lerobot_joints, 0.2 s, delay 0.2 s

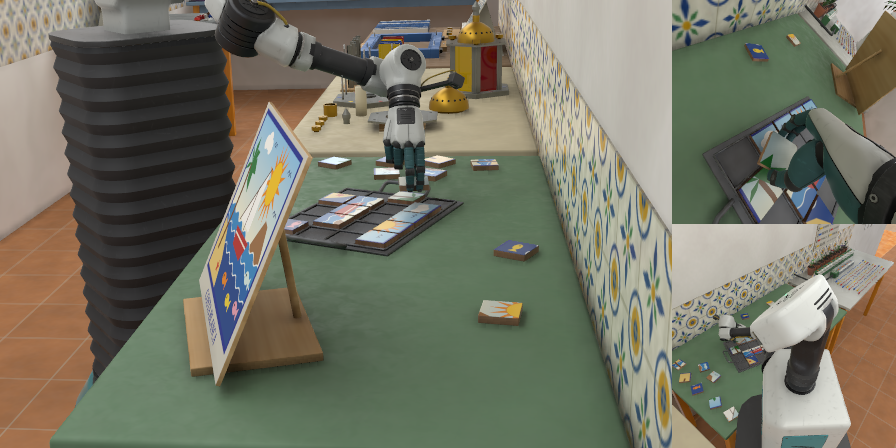R joints -11 57 69 29 -82 117, 211 -716 865, 3 3 -100, -60 -80 -4, 51, tips 15 12 124, 24 78 125, 6 79 125, -10 43 56, -22 42 51. Torso joints 451. Base. Camera -856 -2083 1341, 52 80 -31, 83 -55 -4
{"j1.pos": -10.6, "j2.pos": 56.7, "j3.pos": 69.1, "j4.pos": 28.7, "j5.pos": -81.8, "j6.pos": 116.9, "grip.pos": 53, "thumb_x.pos": 14.9, "thumb_y.pos": 11.9, "thumb_z.pos": 124.3, "index_x.pos": 23.7, "index_y.pos": 77.8, "index_z.pos": 125.5, "middle_x.pos": 5.9, "middle_y.pos": 78.7, "middle_z.pos": 125.3, "ring_x.pos": -9.8, "ring_y.pos": 42.7, "ring_z.pos": 55.7, "little_x.pos": -21.7, "little_y.pos": 41.8, "little_z.pos": 51.1, "t1.pos": 451.1, "forward.pos": 0.0, "left.pos": 0.0, "turn_left.pos": 0.0}

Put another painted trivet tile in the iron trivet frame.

{"j1.pos": -13.4, "j2.pos": 59.4, "j3.pos": 70.5, "j4.pos": 42.3, "j5.pos": -88.4, "j6.pos": 135.9, "grip.pos": 38, "thumb_x.pos": 15.7, "thumb_y.pos": 25.9, "thumb_z.pos": 122.6, "index_x.pos": 23.3, "index_y.pos": 69.4, "index_z.pos": 124.5, "middle_x.pos": 5.6, "middle_y.pos": 73.6, "middle_z.pos": 124.3, "ring_x.pos": -9.9, "ring_y.pos": 43.0, "ring_z.pos": 55.3, "little_x.pos": -21.3, "little_y.pos": 41.4, "little_z.pos": 51.6, "t1.pos": 451.2, "forward.pos": 0.0, "left.pos": 0.0, "turn_left.pos": 0.0}
